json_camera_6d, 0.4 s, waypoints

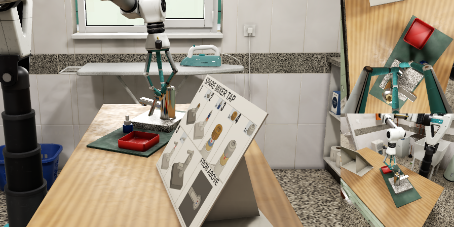R -27 -73 1495, 10 97 22, -90 -1 44, 7, tips 0 1 192, 16 4 198, -14 0 197. Camera 484, 0 -96 -27
{"arm": {"position": [-0.027, -0.073, 1.495], "rotation": [-0.425, 0.244, -0.872, -0.900, -0.008, 0.436], "gripper": 0.007, "thumb": [0.000, 0.001, 0.192], "index": [0.016, 0.004, 0.198], "middle": [-0.014, 0.000, 0.197]}}

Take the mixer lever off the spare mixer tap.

{"arm": {"position": [-0.036, 0.034, 1.482], "rotation": [-0.425, 0.245, -0.871, -0.891, 0.055, 0.451], "gripper": 0.049, "thumb": [0.000, 0.009, 0.189], "index": [-0.038, -0.014, 0.166], "middle": [0.042, -0.008, 0.166]}}
